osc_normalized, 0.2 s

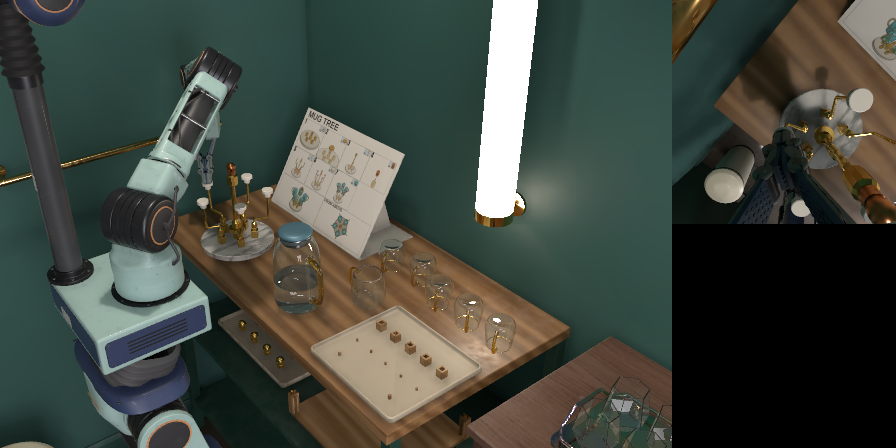R 403 489 979, 0 1 -100, 84 -54 0, 0. Base. Camera -392 -1197 1894, 51 70 -51, 80 -59 -2

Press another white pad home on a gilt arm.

[0.002, -0.001, -0.002, 0.000, 0.000, 0.000, 1.00, 0.000, 0.000, 0.000]
